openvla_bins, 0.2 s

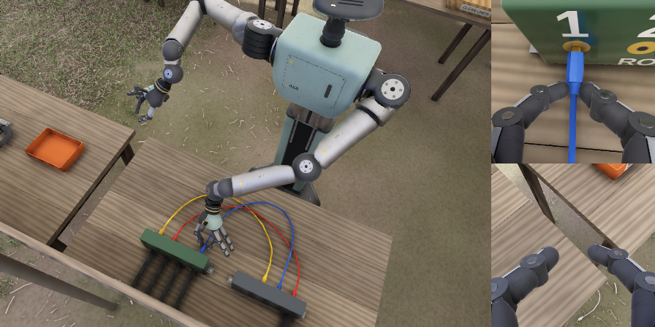R -429 -198 1304, -68 60 43, -44 -80 42, 25, tips 0 -22 145, 23 102 129, 0 21 147, -23 101 131. L -157 317 1260, -21 93 30, -91 -29 28, 7, tips 0 14 145, 23 -102 129, 0 -10 147, -23 -103 129. Base. Camera 2148, 6 -50 -86

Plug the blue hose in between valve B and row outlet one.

128 128 128 128 128 128 50 128 128 128 128 128 128 128 128 128 128 128 128 127 129 127 128 128 128 0 128 122 125 128 128 128 128 135 123 128 129 129 128 128 128
